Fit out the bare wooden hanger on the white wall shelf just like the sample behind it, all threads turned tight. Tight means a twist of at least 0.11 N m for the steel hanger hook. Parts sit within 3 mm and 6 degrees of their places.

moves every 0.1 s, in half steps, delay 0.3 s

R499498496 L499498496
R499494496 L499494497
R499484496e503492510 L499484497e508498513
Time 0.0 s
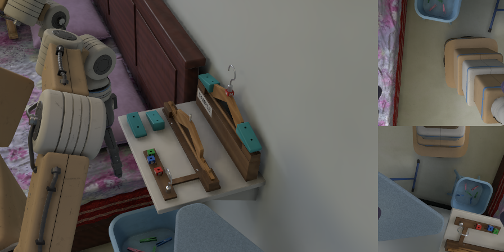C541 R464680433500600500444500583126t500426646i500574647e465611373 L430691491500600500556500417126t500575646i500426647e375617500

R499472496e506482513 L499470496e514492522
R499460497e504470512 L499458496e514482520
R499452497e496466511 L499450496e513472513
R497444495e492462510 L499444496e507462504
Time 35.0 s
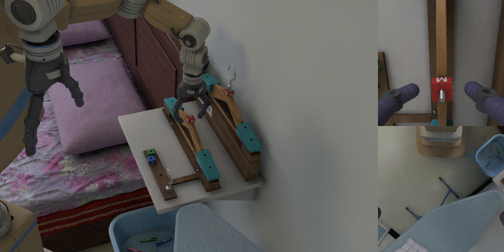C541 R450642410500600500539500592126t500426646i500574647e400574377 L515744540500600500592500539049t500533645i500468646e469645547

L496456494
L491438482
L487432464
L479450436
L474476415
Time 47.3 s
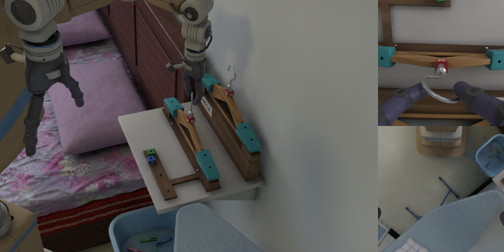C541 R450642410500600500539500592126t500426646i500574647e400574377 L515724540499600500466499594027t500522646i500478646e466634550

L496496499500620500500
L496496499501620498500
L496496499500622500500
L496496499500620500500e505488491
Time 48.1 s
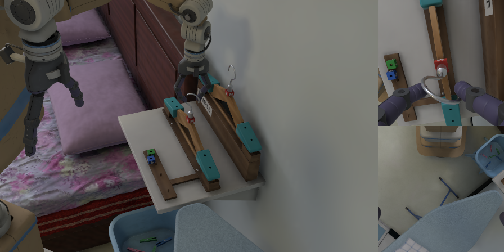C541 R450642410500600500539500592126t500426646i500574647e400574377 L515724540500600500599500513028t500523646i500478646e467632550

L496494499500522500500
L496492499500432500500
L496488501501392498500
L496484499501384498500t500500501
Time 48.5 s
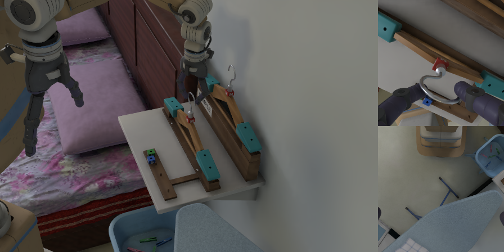C541 R450642410500600500539500592126t500426646i500574647e400574377 L515724540500600500574500433028t500522646i500478646e467630549

L494482498500384500500
L496482499500384500500
L496482499500384500500
L496482499500384500500e503496497
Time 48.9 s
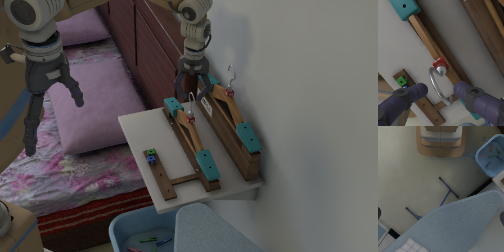C541 R449642410500600500539500592126t500426646i500574647e400574377 L515721540500600500600500504028t500522646i500478646e466632551

L496482499500382500500e504494495
L497486497500384500500e506500496
L494490498500384500500e503504497
L496494499500382500500e504500495
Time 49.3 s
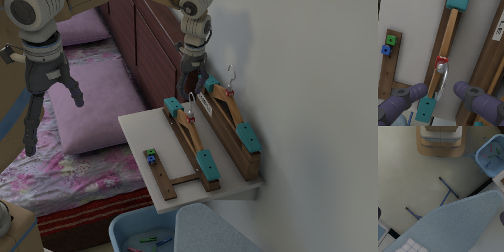C541 R450642410500600500539500592126t500426646i500574647e400574377 L515719540500600500569500572027t500522646i500478646e465632551

L496496499500382500500
L496500499500384500500
L496518499500382500500e506506494
L496532499500398500500e510508491
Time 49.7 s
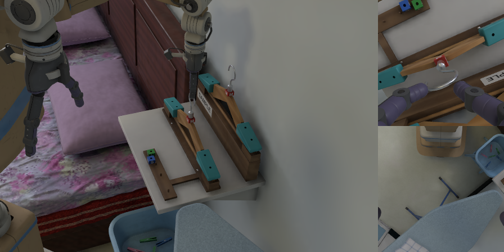C541 R450642410500600500539500592126t500426646i500574647e400574377 L515717540500600500489500599027t500522646i500478646e465632551

L496528499500480500500
L496514499500570500500
L497504497499610497500
L497498497498620499500
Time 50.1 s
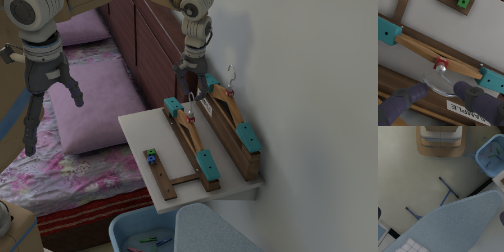C541 R449642410500600500539500592126t500426646i500574647e400574377 L515721540499600500419499559027t500522646i500478646e466633550

L496496499500622500500
L496496499500622500500t500501500
L496496499500620500500
L496496499501620498500
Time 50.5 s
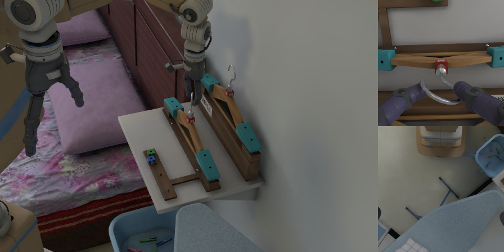C541 R449642410500600500539500592126t500426646i500574647e400574377 L515724540500600500473500596027t500522646i500478646e466634550

L494496498501618498500i500501501e501490498
L494496498500618500500
L497496497500620500500
L496496499500618500500
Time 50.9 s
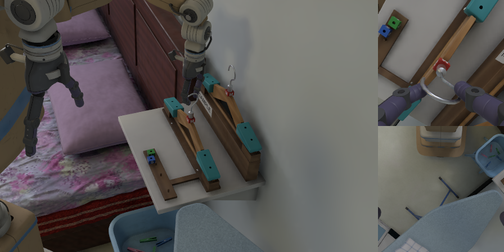C541 R450642410500600500539500592126t500426646i500574647e400574377 L515724540500600500559500580028t500523646i500478646e466633550

L496496499500618500500t500499499i500500499
L496496499500612500500
L497496497500570500500
L496496499500528500500
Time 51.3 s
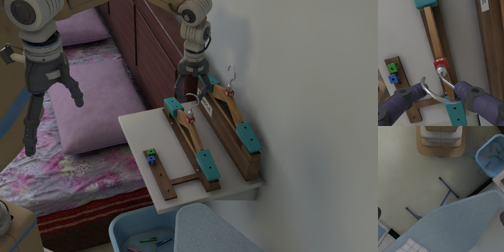C541 R450642410500600500539500592126t500426646i500574647e400573376 L515724540500600500600500505028t500523646i500479647e467631550

hold
hold
L496494499501452498500
L496492499501404498500t500500501
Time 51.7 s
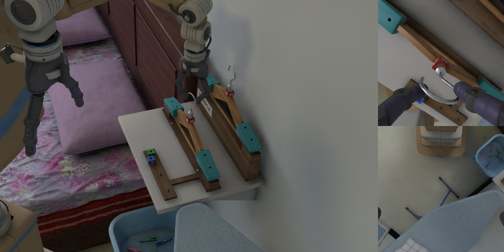C541 R450642410500600500539500592126t500426646i500574647e400573376 L515724540500600500588500452027t500522645i500478646e467631550

L496488499500388500500
L496484499500386500500
L497482497500386500500
L495480496500386500500
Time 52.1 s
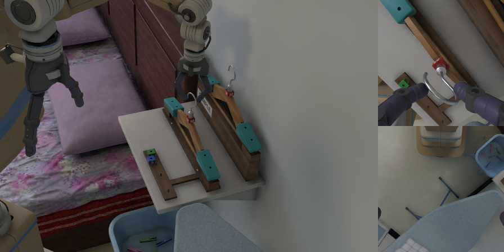C541 R450642410500600500539500592126t500426646i500574647e400573376 L515723540500600500599500485027t500522646i500479646e466632550

L496480499500384500500
L496482499500386500500
L496486499500388500500
L496486499500386500500
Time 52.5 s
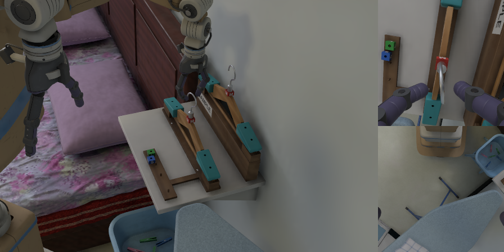C541 R450642410500600500539500592126t500426646i500574647e400573376 L515720540500600500577500564027t500522646i500479646e466632551

Re502504507 L496490499500386500500e506494496
L497494497500388500500e506494496
L497496497500388500500
L496502499500386500500
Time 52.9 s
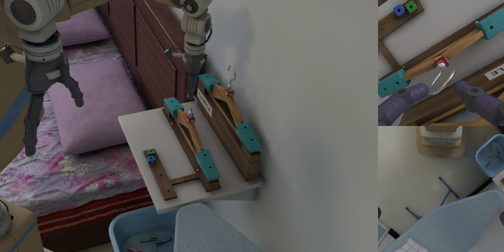C541 R450642410500600500539500592126t500426646i500574647e400573376 L515718540500600500502500600027t500522646i500479646e465633551

L496518501500386500500
L496532499500404500500
L496528499500482500500e508504494
L496514499500570500500
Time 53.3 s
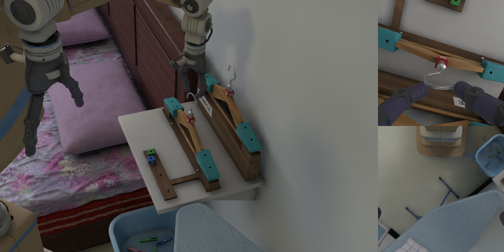C541 R450642410500600500539500592126t500426646i500574647e400574377 L515718540500600500426500568027t500522646i500479646e466633551

L494502498498612499500
L494498498498618499500
L496496499501622498500
L497496497501622498500
